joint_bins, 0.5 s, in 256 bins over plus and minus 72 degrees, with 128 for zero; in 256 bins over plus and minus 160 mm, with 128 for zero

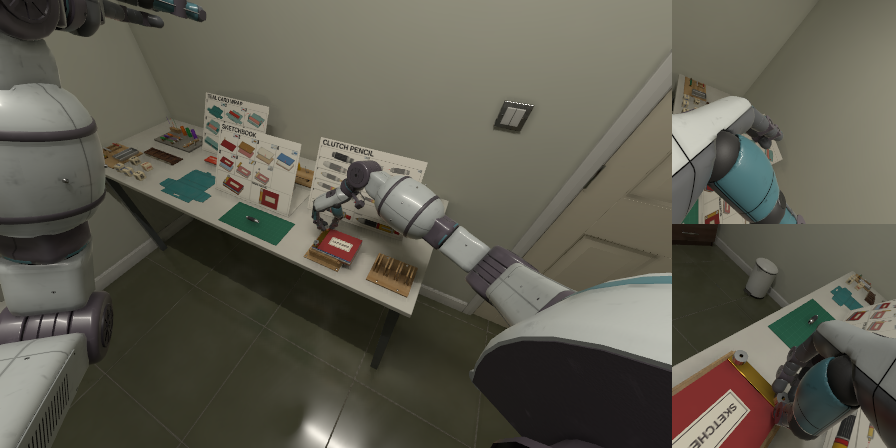R joints 39 37 -31 85 68 -70 -39, 705 -245 79, -1 -1 -100, 54 84 -2, 8, tips 20 45 152, 34 75 154, 9 72 153. L joints 63 13 -18 118 26 -89 98, 717 18 691, 47 -83 -30, -86 -51 4, 119, tips 21 14 152, 30 -130 154, 6 -130 154. Torso joints 568. Base. Head -22 46. Camera 102 -31 749, 64 -26 -72, -38 -93 0

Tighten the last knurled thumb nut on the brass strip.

114 118 137 150 57 121 226 0 128 123 130 128 129 129 128 130 129 128 128 128 128 128 128 128 255 128 128 128 128 128 128 128 128 128 128 128 128 128 128 128
